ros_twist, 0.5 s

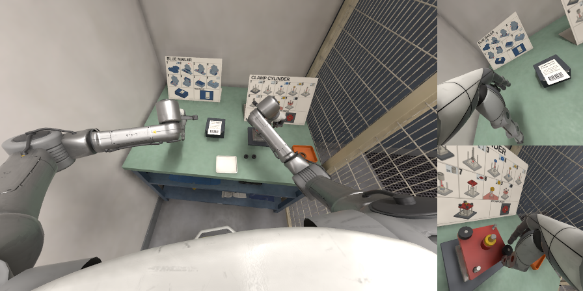R 639 -397 138, 0 0 -100, 35 -94 0, 17, tips 15 28 134, 17 74 135, 7 47 79, -11 44 70. L 643 82 208, 0 0 -100, -100 0 0, 104, tips 9 10 133, 25 -112 135, 6 -113 135, -11 -113 131. Base. Camera 128 -12 755, 57 -9 -82, -16 -99 0

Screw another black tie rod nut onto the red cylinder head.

right_twist: {linear: {x: 0.000, y: 0.000, z: 0.000}, angular: {x: 0.00, y: 0.00, z: 0.00}}
right_gripper: {position: 0.011}
right_thumb: {thumb_x: 0.000, thumb_y: 0.003, thumb_z: 0.000}
right_index: {index_x: 0.001, index_y: -0.014, index_z: 0.000}
right_middle: {middle_x: -0.002, middle_y: 0.000, middle_z: 0.003}
right_ring: {ring_x: 0.000, ring_y: 0.000, ring_z: 0.000}
left_twist: {linear: {x: 0.000, y: 0.000, z: 0.000}, angular: {x: 0.00, y: 0.00, z: 0.00}}
left_gripper: {position: 0.104}
left_thumb: {thumb_x: 0.000, thumb_y: 0.000, thumb_z: 0.000}
left_index: {index_x: 0.000, index_y: 0.000, index_z: 0.000}
left_middle: {middle_x: 0.000, middle_y: 0.000, middle_z: 0.000}
left_ring: {ring_x: 0.000, ring_y: 0.000, ring_z: 0.000}
cmd_vel: {linear: {x: 0.000, y: 0.000}, angular: {z: 0.000}}
